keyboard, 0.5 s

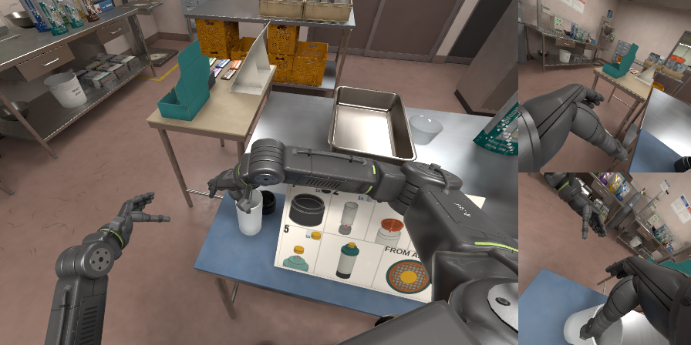R -75 474 337, 0 100 0, -88 0 48, 81, tips 13 -15 101, 18 93 103, 3 95 103, -11 96 99, -24 93 82. L -268 509 346, 66 50 56, 65 0 -76, 81, tips 13 10 103, 18 -89 104, 3 -90 105, -11 -90 102, -24 -88 86. Base. Camera 663, 0 73 68, 100 0 0

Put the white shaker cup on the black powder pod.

R> d36 r8 w32 e22
